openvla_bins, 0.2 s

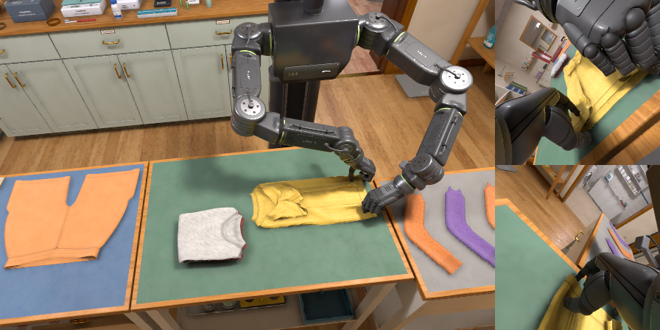R 376 47 1091, -2 72 69, 100 -2 5, 19, tips 13 17 104, 13 61 105, 5 36 62, -8 34 56, -18 33 50. L 389 142 1009, -8 78 63, 99 -1 14, 19, tips 13 -17 104, 13 -61 105, 5 -36 62, -8 -34 55, -18 -33 50. Base. Camera 1695, -4 -64 -77

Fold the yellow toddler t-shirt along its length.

128 128 128 128 128 128 3 128 130 128 128 126 128 128 128 128 128 128 128 128 128 128 128 128 128 128 128 128 5 128 126 128 128 130 128 128 128 128 128 128 128 128 128 128 128 128 128
